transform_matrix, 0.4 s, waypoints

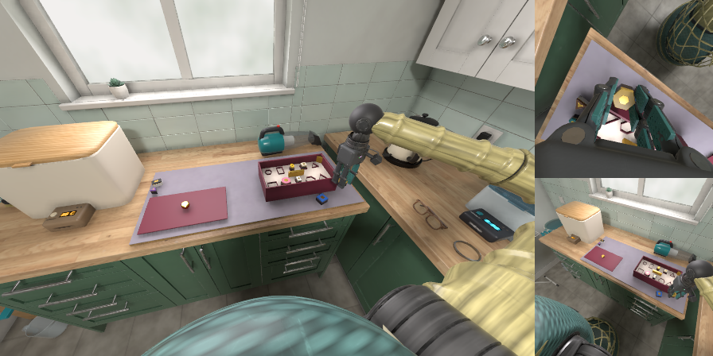R 494 -463 130, 0 0 -100, -19 98 0, 31. Base. Head -20 42. Camera 128 -30 583, 70 -26 -67, -35 -94 0
matrix: -0.981 -0.192 0.001 0.494 -0.192 0.981 0.000 -0.463 -0.001 -0.001 -1.000 0.130; gripper: 0.031
base: 0.000 0.000 0.000
head: -0.354 0.736

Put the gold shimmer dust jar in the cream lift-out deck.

matrix: -1.000 -0.017 0.000 0.547 -0.017 1.000 0.001 -0.430 0.000 0.001 -1.000 0.151; gripper: 0.021
base: 0.000 0.000 -0.001
